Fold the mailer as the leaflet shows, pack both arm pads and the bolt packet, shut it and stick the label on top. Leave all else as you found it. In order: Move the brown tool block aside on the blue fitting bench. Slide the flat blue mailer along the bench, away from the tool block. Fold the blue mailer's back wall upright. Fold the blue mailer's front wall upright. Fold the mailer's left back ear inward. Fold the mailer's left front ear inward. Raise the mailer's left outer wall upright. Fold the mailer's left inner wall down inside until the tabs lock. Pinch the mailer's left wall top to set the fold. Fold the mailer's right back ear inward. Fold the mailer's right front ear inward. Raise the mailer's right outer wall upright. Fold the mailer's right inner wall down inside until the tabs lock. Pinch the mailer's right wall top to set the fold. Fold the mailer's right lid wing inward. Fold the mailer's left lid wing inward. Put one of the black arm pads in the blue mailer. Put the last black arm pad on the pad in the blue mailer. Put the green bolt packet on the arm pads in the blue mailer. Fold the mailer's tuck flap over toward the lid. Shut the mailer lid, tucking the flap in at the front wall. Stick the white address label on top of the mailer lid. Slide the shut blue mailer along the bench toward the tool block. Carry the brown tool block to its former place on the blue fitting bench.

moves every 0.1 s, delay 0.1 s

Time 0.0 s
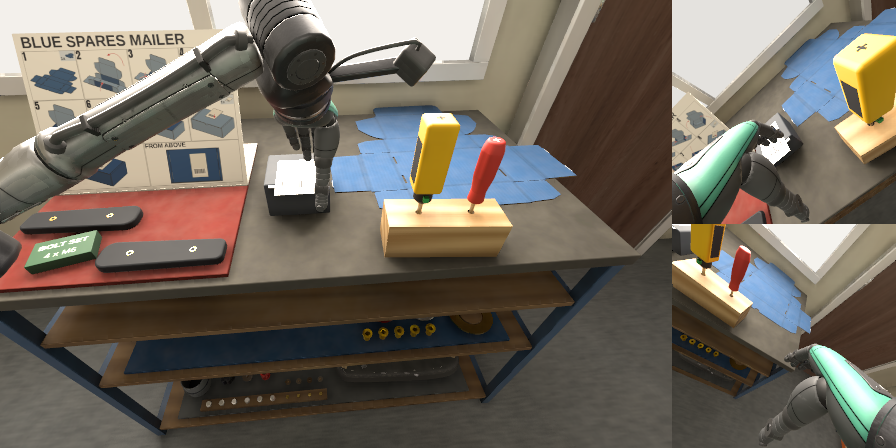C543 R607562298500600500501500600096t515488623i521606624m504606625r487607622l472604602e623569211 L497561340500600500500500400096t515512623i521394624m504394625r487393622l472396602e422544285 E501524

hold
L502500500500500497500
L506500501499500492500
L509501502499500488500
L511500503499500485500
L512501503499500483500
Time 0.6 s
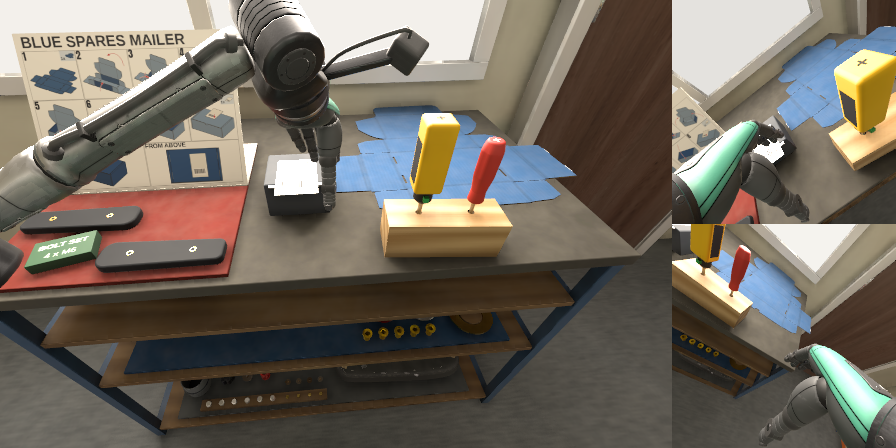C543 R607562298500600500501500600096t515488623i521606624m504606625r487607622l472604602e623569211 L500562340512599499499500400096t515512623i521394624m504394625r487393622l472396602e421546285 E501524

L513501504499500482500
L513502503499500483500
L513502503499500483500
L513502503499500483500
L513502503499500483500
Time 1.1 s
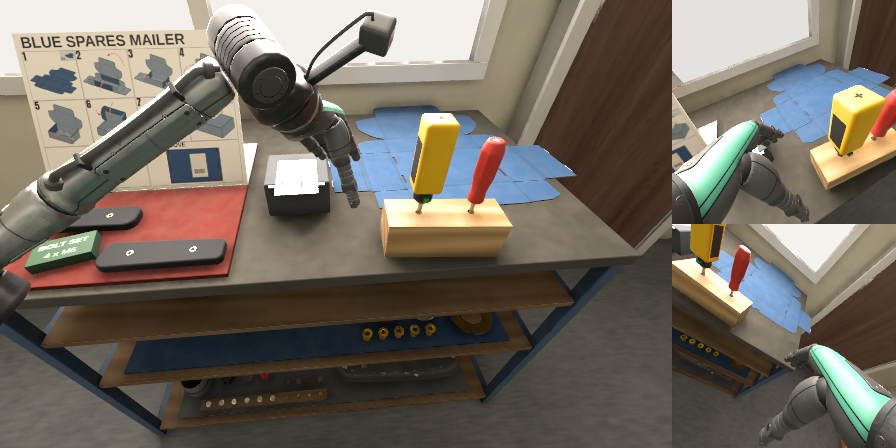C543 R607562298500600500501500600096t515488623i521606624m504606625r487607622l472604602e623569211 L508562342542591498499498400096t515512623i521394624m504394625r487393622l472396602e419554282 E501524

L514503503499500483500e497516493
L516505503499499482500e498517493
L519511503499500484500
L523518502499500486500
L523521500500500491500
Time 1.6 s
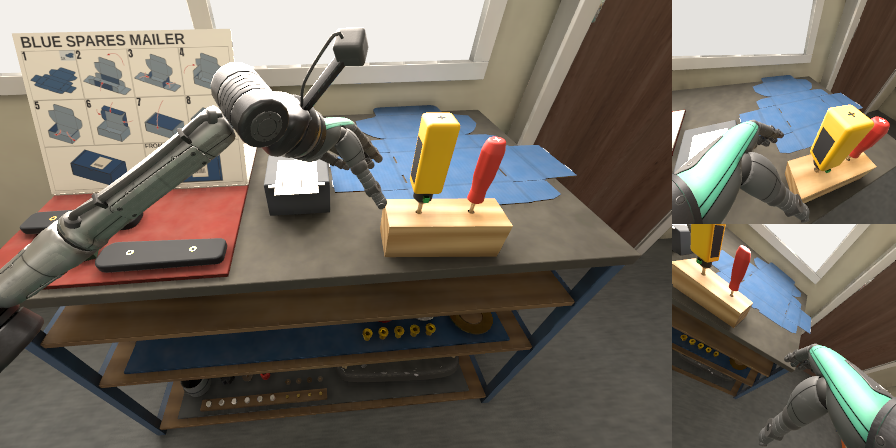C543 R607562298500600500501500600096t515488623i521606624m504606625r487607622l472604602e623569211 L518565344566575496498497400096t515512623i521394624m504394625r487393622l472396602e419563279 E501524

L520522499500500496500
R500499499 L514516499
hold
hold
hold
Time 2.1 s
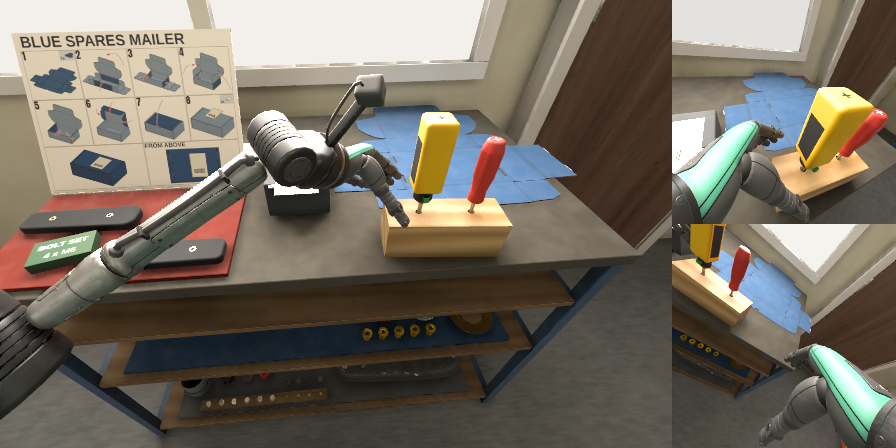C543 R607562298500600500501500600096t515488623i521606624m504606625r487607622l472604602e623569211 L525573344571571496498496400096t515512623i521394624m504394625r487393622l472396602e423569278 E501524

hold
L501501499
L508509499
L515517499
L519521499
L518519498
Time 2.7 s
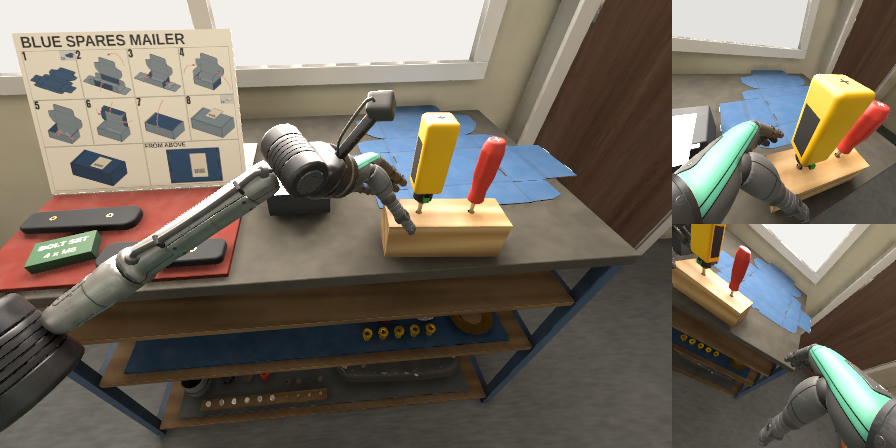C543 R607562298500600500501500600096t515488623i521606624m504606625r487607622l472604602e623569211 L529577344570571496498496400096t515512623i521394624m504394625r487393622l472396602e425571278 E501524

L516516498
L513514498
L508508499
L503503500
hold
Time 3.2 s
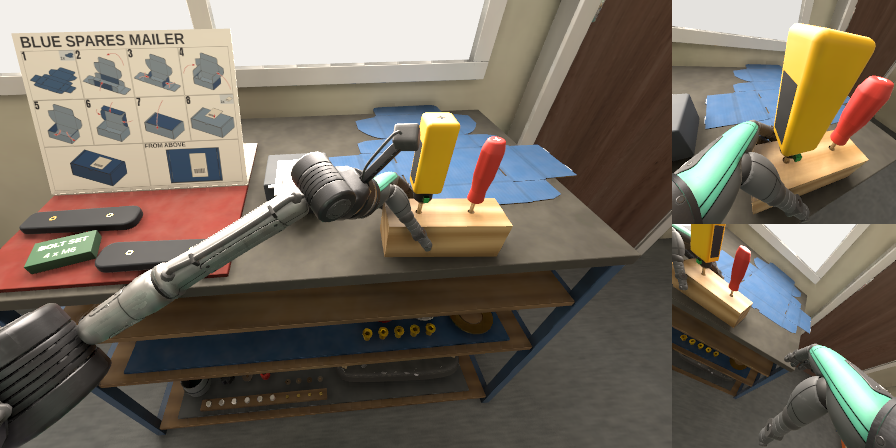C543 R607562298500600500501500600096t515488623i521606624m504606625r487607622l472604602e623569211 L535584343570571496498496400096t515512623i521394624m504394625r487393622l472396602e431574277 E501524

hold
Lt500498501i500502501m500503500r500503500l500502501
Lt500496501i500505501m500505500r500505500l500503502
Lt500496501m500505500r500505500
Lt500494501i500506500m500505500r500505500
Lt500494500i500505500m500505500r500505500l500503502
Lt500495500i500505500m500505500r500505500l500504502
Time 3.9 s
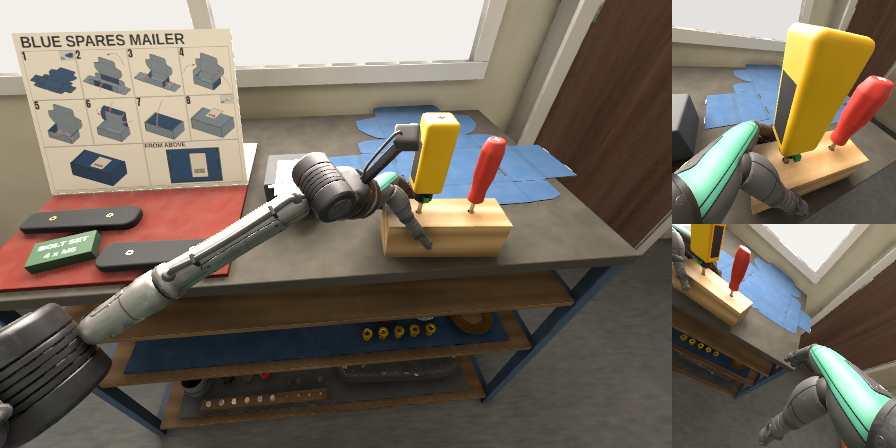C543 R607562298500600500501500600096t515488623i521606624m504606625r487607622l472604602e623569211 L536584343570571496498496400092t515507624i521401625m504399625r488399622l472398604e431574277 E501524

Lt500496500i500505500m500505500r500505500
Lt500495500i500505500m500505500r500505500l500502501
Lt500495500i500505500m500505500r500505500l500502501
Lt500495500i500505500m500505500r500505500
Lt500495500i500505500m500505500r500505500l501503501
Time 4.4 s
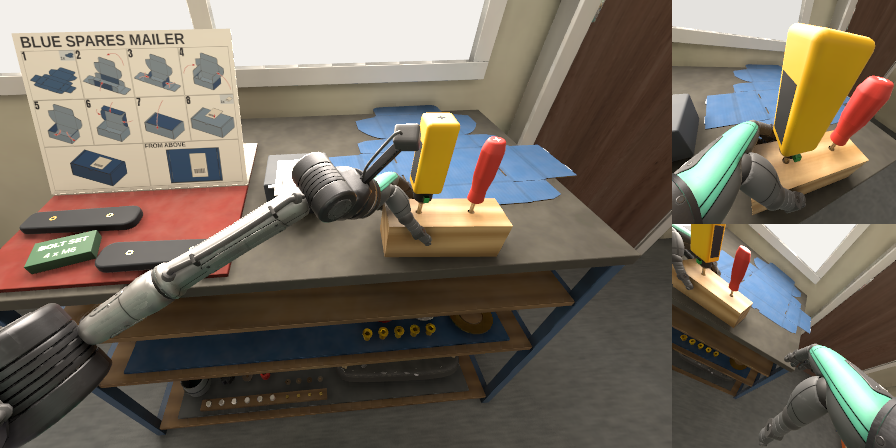C543 R607562298500600500501500600096t515488623i521606624m504606625r487607622l472604602e623569211 L536584343570571496498497400075t515498624i521409625m504407625r488407622l472403606e431574277 E501524

Lt500495500i500505500m500505500r500505500l500499500
Lt500499500i500505500m500505500r500505500
Lt500501500i500501500m500505500r500505500
Lt500488500i500506500m500502500r500501500l500498499
L500499499t501474498i500512500m500505499r500502500
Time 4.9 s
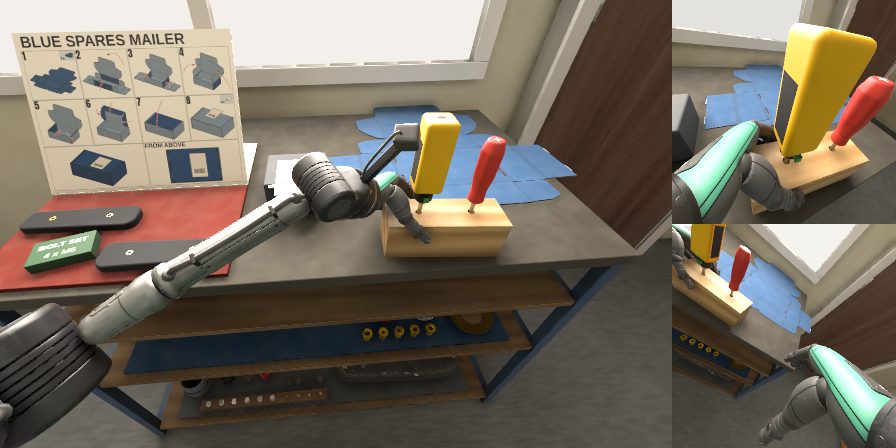C543 R607562298500600500501500600096t515488623i521606624m504606625r487607622l472604602e623569211 L536584343570571496498497400068t515496624i521413625m504414625r488414622l472403606e431574277 E501524

Lt502463495i500518499m500508499r500504500
Lt502465495l500499499
Lt502465494i499520498m500511498l500498499
Ll500497499
Ll501513505
Li500520498m500510499l500499500
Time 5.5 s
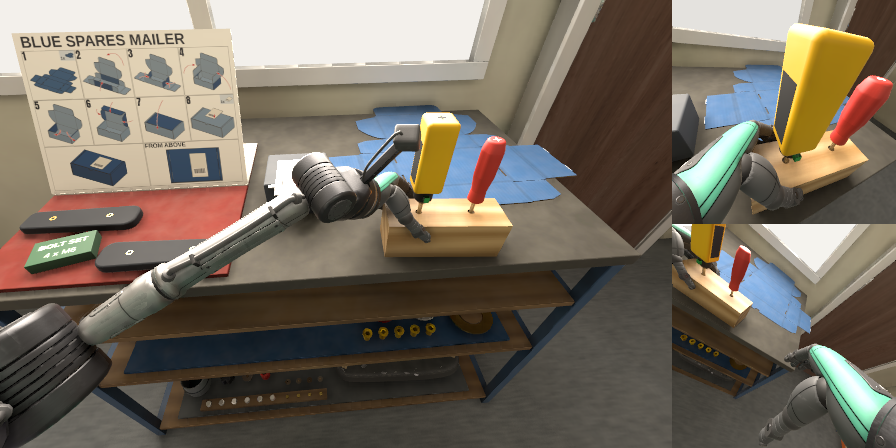C543 R607562298500600500501500600096t515488623i521606624m504606625r487607622l472604602e623569211 L536584343570571496498497400064t515493625i521414625m504413625r487413622l472399604e431574277 E501524

Ll500502501
Lr500505500l500501500
Ll500501500
Ll500498499
Ll500508503
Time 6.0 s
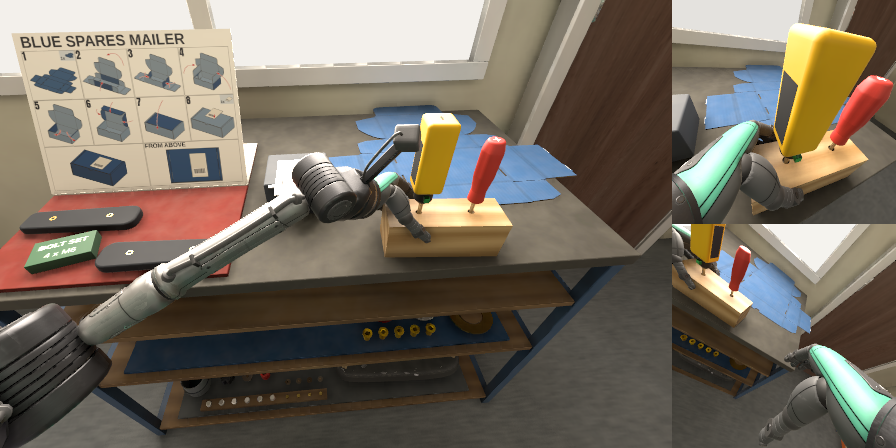C543 R607562298500600500501500600096t515488623i521606624m504606625r487607622l472604602e623569211 L536584343570571496498497400064t516493625i521414625m504414625r487414622l472405607e431574277 E501524

hold
hold
Ll501502501
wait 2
Lt500464494i500518498l501501500
L500496500
L500492500e499494503
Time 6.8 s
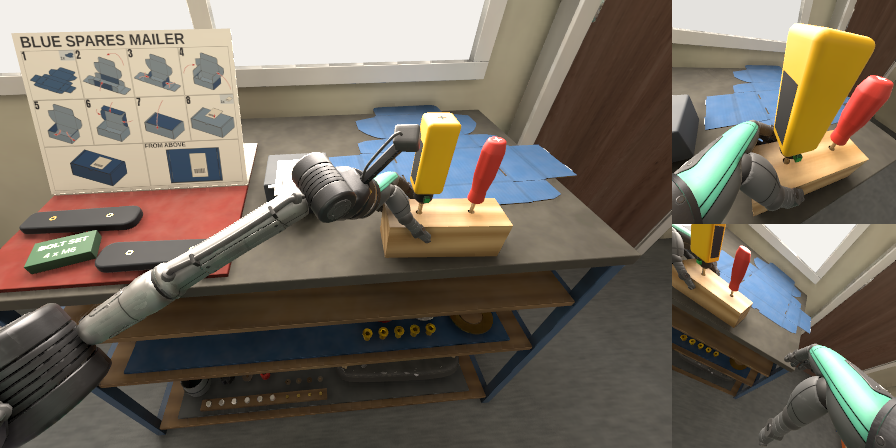C543 R607562298500600500501500600096t515488623i521606624m504606625r487607622l472604602e623569211 L536584343570571496497497400064t516494625i521415625m504414625r487415622l472407608e431574277 E501524

L500489500
L500486499
L500486499
L500487499
L498489499
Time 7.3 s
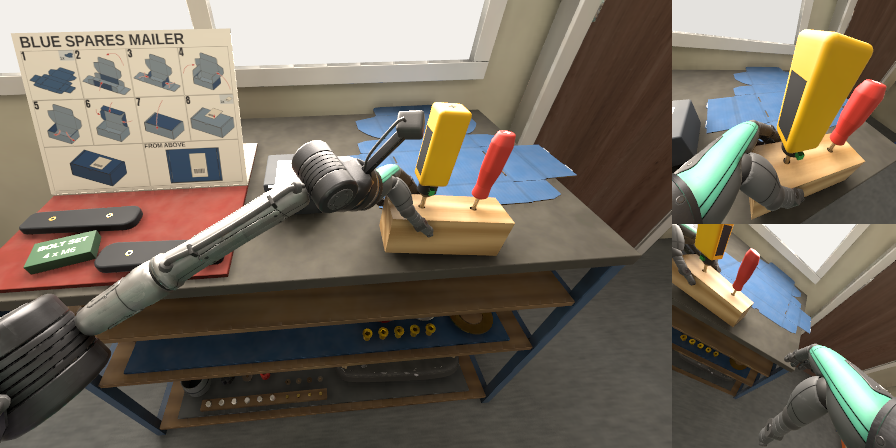C543 R607562298500600500501500600096t515488623i521606624m504606625r487607622l472604602e623569211 L536581343570571496498497400064t516494625i521415625m503415625r487416622l472407608e431572278 E501524

L498492499
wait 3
L499497499500500499500
hold
L499496498t499464494m501507499
hold
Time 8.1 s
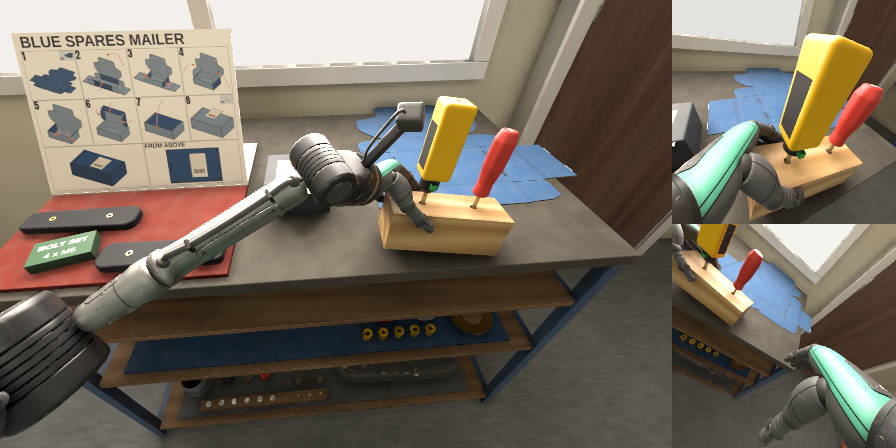C543 R607562298500600500501500600096t515488623i521606624m504606625r487607622l472604602e623569211 L535579343570571496498496400064t516494625i521415625m503415625r487416622l472408608e431572279 E501524

L499496499500500499500
hold
hold
R492500510500500504500t500502500i500499500r500498500l500498501 L499497499501500499500
R483501522500500508500t500508502i500496501m500498500 L500497499502500499500
R476501533500499511500t500504501i500497501m500497500r500498500 L500497499502500499500
